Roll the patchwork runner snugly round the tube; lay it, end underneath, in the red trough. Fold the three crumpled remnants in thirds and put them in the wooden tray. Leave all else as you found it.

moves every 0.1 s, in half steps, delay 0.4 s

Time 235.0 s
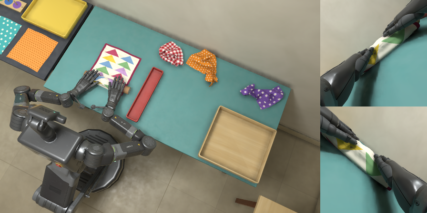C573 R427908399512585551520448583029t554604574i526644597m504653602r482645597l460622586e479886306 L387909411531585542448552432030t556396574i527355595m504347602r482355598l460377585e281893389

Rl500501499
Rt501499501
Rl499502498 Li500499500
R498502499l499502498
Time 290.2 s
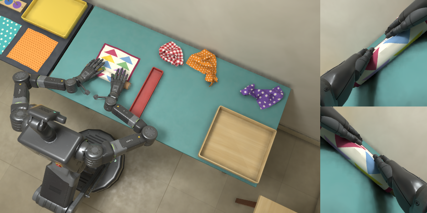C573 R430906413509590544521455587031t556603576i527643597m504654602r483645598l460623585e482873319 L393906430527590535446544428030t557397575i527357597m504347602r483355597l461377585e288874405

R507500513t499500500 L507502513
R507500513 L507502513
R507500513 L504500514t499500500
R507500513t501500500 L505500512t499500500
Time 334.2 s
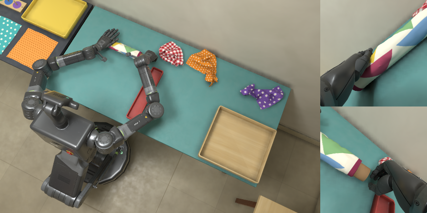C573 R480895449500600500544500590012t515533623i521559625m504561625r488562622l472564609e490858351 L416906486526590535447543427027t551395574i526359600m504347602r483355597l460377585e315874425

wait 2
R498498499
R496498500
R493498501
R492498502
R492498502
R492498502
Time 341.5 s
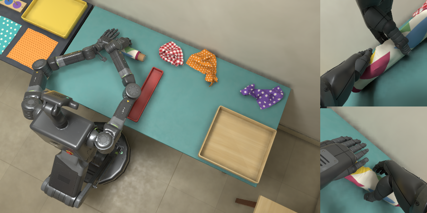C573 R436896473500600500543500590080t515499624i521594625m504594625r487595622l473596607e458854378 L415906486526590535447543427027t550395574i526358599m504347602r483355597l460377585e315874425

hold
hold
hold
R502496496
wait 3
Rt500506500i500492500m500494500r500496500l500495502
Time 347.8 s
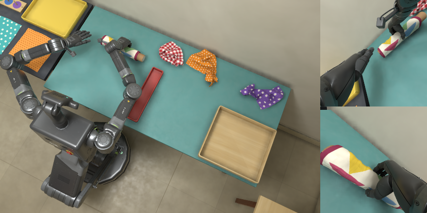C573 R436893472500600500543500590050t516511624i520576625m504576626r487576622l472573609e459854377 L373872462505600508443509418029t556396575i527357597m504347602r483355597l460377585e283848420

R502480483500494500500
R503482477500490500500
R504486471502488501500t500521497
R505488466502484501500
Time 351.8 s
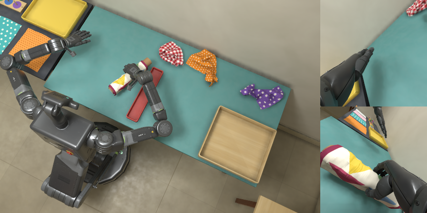C573 R451882417486598513431481570050t516512624i520576625m504576626r487576622l472572609e502861327 L373872462504600508443509418029t556396575i527357597m504347602r483355597l460377585e283848420

R517500468503486504500
R517500468503484504500
R518498471503484504500
R518498471503484504500
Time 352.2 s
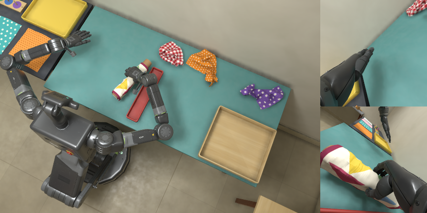C573 R455883412483598513424479561050t516512624i520576625m504576626r487576622l472572609e503862322 L373872462504600508443509418029t556396575i527357597m504347602r483355597l460377585e283848420

R518500471501486503500
R518500471501486503500
R517500473503484504500
R519502474503484504500
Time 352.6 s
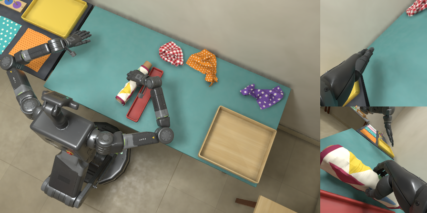C573 R458883406480597513418476552050t516512624i520576625m504576626r487576622l472572609e504862317 L373872462504600508443509418029t556396575i527357597m504347602r483355597l460377585e283848420

R519504478501490503500
R517504482501494503500
R515504485501498503500
R516506488
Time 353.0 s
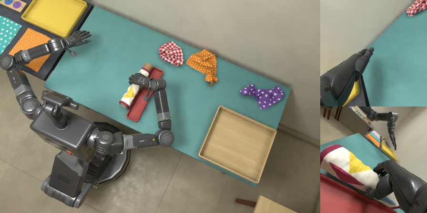C573 R462883401476596512414473543050t516512624i520576625m504576626r487576622l472572609e504863314 L373872462504600508443509418029t556396575i527357597m504347602r483355597l460377585e283848420

R515508490501500503500
R514508491e501496489
R513506493
R511504492502500501500
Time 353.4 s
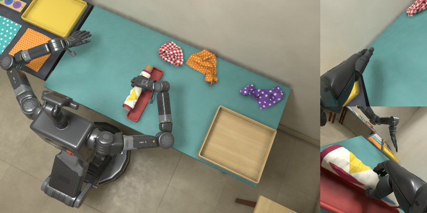C573 R465885397474596512413471540050t516512624i520576625m504576626r487576622l472572609e505863311 L373872462504600508443509418029t556396575i527357597m504347602r483355597l460377585e283848420

R508504493
R507502495
hold
hold
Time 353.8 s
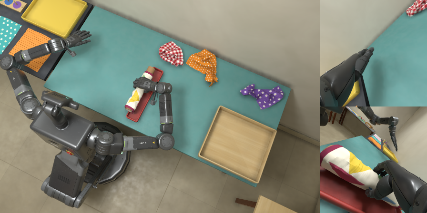C573 R468887396473595513413470540050t516512624i520576625m504576626r487576622l472572609e505863309 L373872462504600508443509418029t556396575i527357597m504347602r483355597l460377585e283848420

hold
hold
hold
R496498500
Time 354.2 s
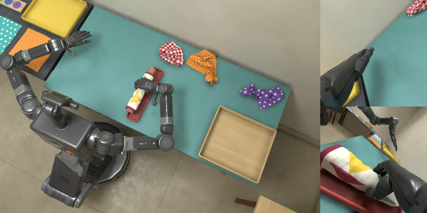C573 R469888395472595513413469539050t516512624i520576625m504576626r487576622l472572609e505863307 L373872462504600508443509418029t556396575i527357597m504347602r483355597l460377585e283848420

hold
hold
hold
hold
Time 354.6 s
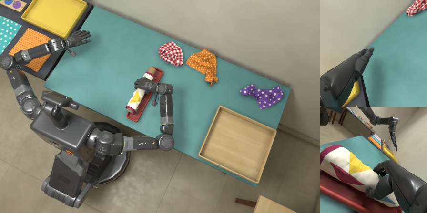C573 R469888395472595513413469540050t516512624i520576625m504576626r487576622l472572609e505863307 L373872462504600508443509418029t556396575i527357597m504347602r483355597l460377585e283848420

hold
hold
hold
hold
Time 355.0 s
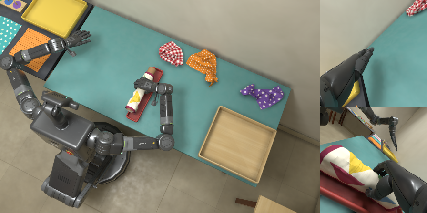C573 R469888396472595513413469539050t516512624i520576625m504576626r487576622l472572609e505863308 L373872462504600508443509418029t556396575i527357597m504347602r483355597l460377585e283848420

hold
hold
hold
hold
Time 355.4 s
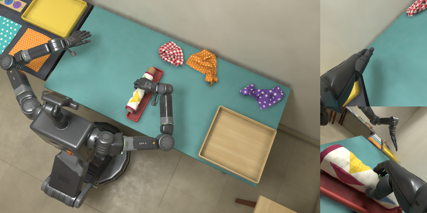C573 R469888396472595513413469539050t516512624i520576625m504576626r487576622l472572609e505863308 L373872462504600508443509418029t556396575i527357597m504347602r483355597l460377585e283848420

hold
hold
hold
hold
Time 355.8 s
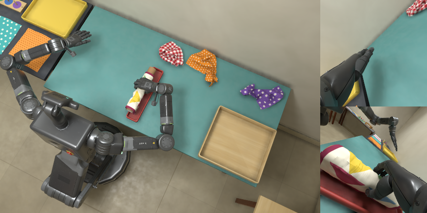C573 R469888396472595513413469539050t516512624i520576625m504576626r487576622l472572609e505863308 L373872462504600508443509418029t556396575i527357597m504347602r483355597l460377585e283848420

hold
hold
hold
hold
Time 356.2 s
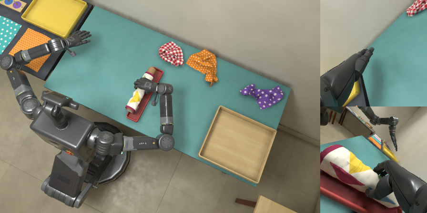C573 R469888396472595513413469539050t516512624i520576625m504576626r487576622l472572609e505863308 L373872462504600508443509418029t556396575i527357597m504347602r483355597l460377585e283848420

hold
R496498498
R495498497
R492500498
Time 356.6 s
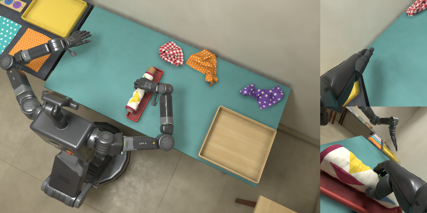C573 R469888396472595513413469539050t516512624i520576625m504576626r487576622l472572609e505863308 L373872462504600508443509418029t556396575i527357597m504347602r483355597l460377585e283848420

R492500498
R492500498
R494500499
R495502497
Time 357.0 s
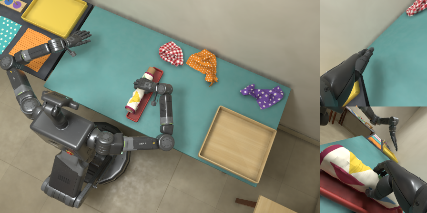C573 R468888396472595513413469539050t516512624i520576625m504576626r487576622l472572609e505863307 L373872462504600508443509418029t556396575i527357597m504347602r483355597l460377585e283848420

R496502498
R497502496498500499500
R499502497497500496500
R501504498
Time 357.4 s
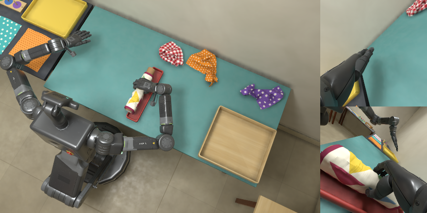C573 R467889396472595513413469539050t516512624i520576625m504576626r487576622l472572609e505863307 L373872462504600508443509418029t556396575i527357597m504347602r483355597l460377585e283848420

R501504498497500494500
R498498499500500500500
R498498499500500500500
hold
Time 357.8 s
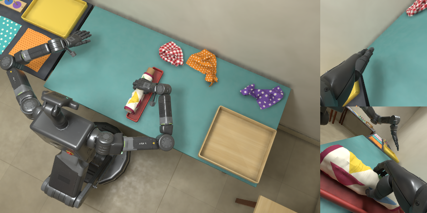C573 R467889395473596512413471540050t516512624i520576625m504576626r487576622l472572609e505863307 L373872462504600508443509418029t556396575i527357597m504347602r483355597l460377585e283848420

hold
hold
hold
hold
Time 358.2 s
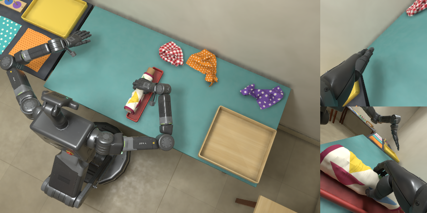C573 R467890395474596512413472540050t516512624i520577625m504576626r487576622l472572609e505863308 L373872462504600508443509418029t556396575i527357597m504347602r483355597l460377585e283848420

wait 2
R498500499
hold
R501500498
R504500497498498499500
R506500497
R506498497
R506500497501500498500
R506500497500500496500
R506500497498500495500
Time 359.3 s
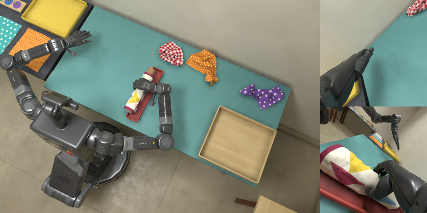C573 R467890395474596511413472540050t516512624i520577625m504576626r487576622l472572609e505863308 L373872462504600508443509418029t556396575i527357597m504347602r483355597l460377585e283848420

R505502496498500495500
R504502497498500495500
R504502497497500494500
R502502496497500494500t499509500i501497500m500498500r500495500l500501500
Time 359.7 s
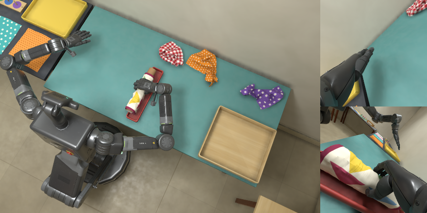C573 R469890395476596511412473539050t516512624i520577625m504576626r487576622l472572609e505863308 L373872462504600508443509418029t556396575i527357597m504347602r483355597l460377585e283848420

R502502496497500494500t500515498i500494499m500496499
R503502495497500494500t500522497i500491499m500494499
R502502496497500494500r501496499
R502502496498500492500
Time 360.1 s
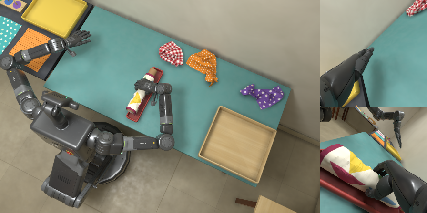C573 R470891394479597509411477540050t516512624i520577625m504576626r487576622l472572609e505862308 L373872462504600508443509418029t556396575i527357597m504347602r483355597l460377585e283848420

R504502497498500492500
R504502497498500492500
R504502497496500491500r500497499
R502502496496498491500
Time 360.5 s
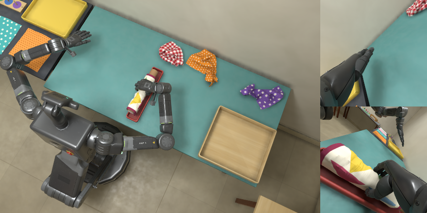C573 R471891394483598507410482541050t517512625i520577625m504576626r487575622l472573609e505862308 L373872462504600508443509418029t556396575i527357597m504347602r483355597l460377585e283848420

R502500496496500491500
R502502496498500492500
R504502497498500492500
R504502497496500491500
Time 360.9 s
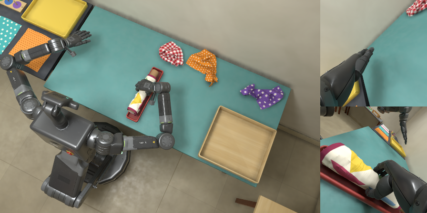C573 R472893393489599505410488541050t517512625i520577625m504576626r488575622l472573609e505861309 L373872462504600508443509418029t556396575i527357597m504347602r483355597l460377585e283848420

R501500498496500491500r500497499
R499500497498500492500
R499500497498500495500
Rr500498500
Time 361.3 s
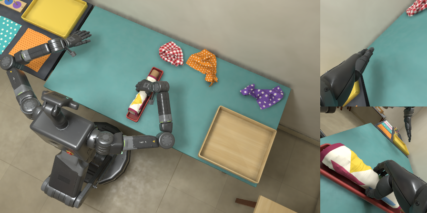C573 R473894393495600502409494541050t517512625i520577625m504576626r487575622l472573609e505861310 L373872462504600508443509418029t556396575i527357597m504347602r483355597l460377585e283848420

R501502498
hold
R499498497500500500500
hold
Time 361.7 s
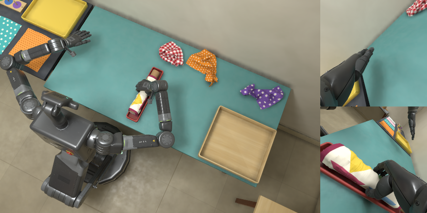C573 R474894393500600500409500541050t517512625i520577625m504577626r487576622l472573609e505860311 L373872462504600508443509418029t556396575i527357597m504347602r483355597l460377585e283848420

hold
R498498499
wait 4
Rt500520497
Rt499515498i500494499m501496499r500499500l500502500
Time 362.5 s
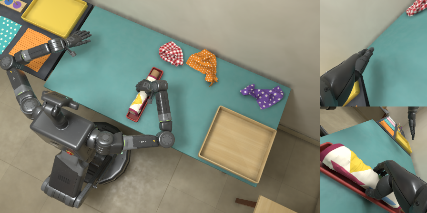C573 R474894393500600500409500541050t516513625i520577626m504577626r487576622l472573609e505860311 L373872462504600508443509418029t556396575i527357597m504347602r483355597l460377585e283848420

Rt499504500i500501500m500503500r500505500l501507500
Rt499498500i501505500m500506500r500507500l501510500
R499498497t499498500i501505500m500506500r500507500
Rt499497500i500504500m500505500r500503500l500505500
Rt499499500i500502500l499503500
Rm500500499
Rt500496500i500503500m500503500r500504500l500505500
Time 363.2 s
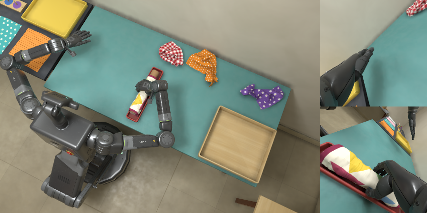C573 R474894393500600500409500541054t516512625i521581626m504581626r487581622l473581609e505860311 L373872462504600508443509418029t556396575i527357597m504347602r483355597l460377585e283848420

Rt500495500i500505500m500505500r500506500
Rm500504500
Rl500501500
hold
hold
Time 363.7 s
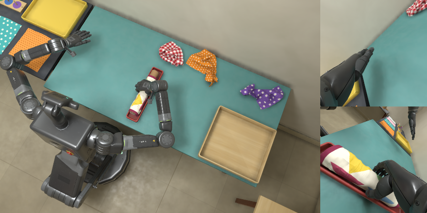C573 R474894393500600500409500541060t515510625i521584626m504584625r487584622l472587609e505860311 L373872462504600508443509418029t556396575i527357597m504347602r483355597l460377585e283848420

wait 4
R501492498t500499500m500501500
R501486498t500498500i500501500m500502500r500501500l500502499
R500480500
R498478499t500498500i500502500m500502500r500502500l500503499
R498476499
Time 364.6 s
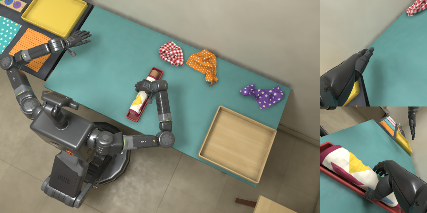C573 R474894393500600500409500541068t515506625i521588626m504588625r487589622l473590609e505860311 L373872462504600508443509418029t556396575i527357597m504347602r483355597l460377585e283848420

R499474497t500498500i500502500m500502500r500502500l499504498
R499474497
R501474498t500498500i500502500r500502500l500502499
R502472501502502501500
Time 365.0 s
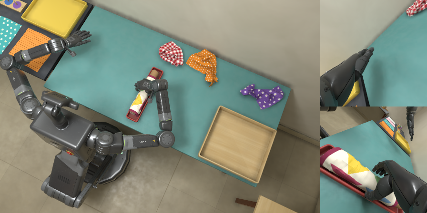C573 R474890393500600500409500541072t515504625i521590626m504590625r487591622l473590609e505859312 L373872462504600508443509418029t556396575i527357597m504347602r483355597l460377585e283848420

R505472503501506503500m500501500l499504498
R510470503499516502500
R513468505498524499500
R515468506500528500500
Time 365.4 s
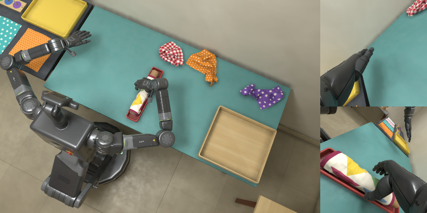C573 R474885393500600500409500541075t515502625i521592626m504592625r487593622l473590609e506858312 L373872462504600508443509418029t556396575i527357597m504347602r483355597l460377585e283848420

R516468509500528500500t500499500i500501500l499504498
R516468509500528500500
R516466509500528500500m500501500r500501500l499505498
R517468507501528498500
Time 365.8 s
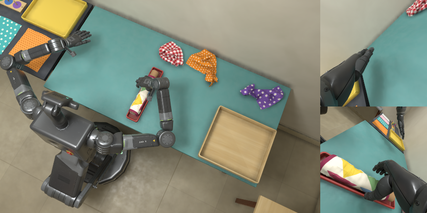C573 R476880394499600500414499551077t515501625i521592626m504593625r487593622l473590609e506856312 L373872462504600508443509418029t556396575i527357597m504347602r483355597l460377585e283848420

R517466507501530498500i500501500
R517468507500530500500
R517468507500528500500
R516470509500526500500
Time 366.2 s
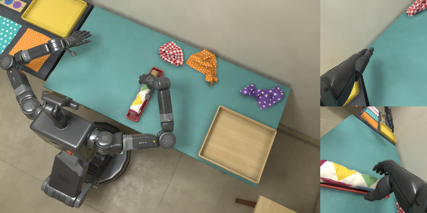C573 R480874396499600500426499567078t515500625i521593626m504593625r487594622l473592608e507854311 L373872462504600508443509418029t556396575i527357597m504347602r483355597l460377585e283848420

R512474507500522500500t500499500m500501500r501501500
R511478506500518500500
R506484501500512500500
R503492499
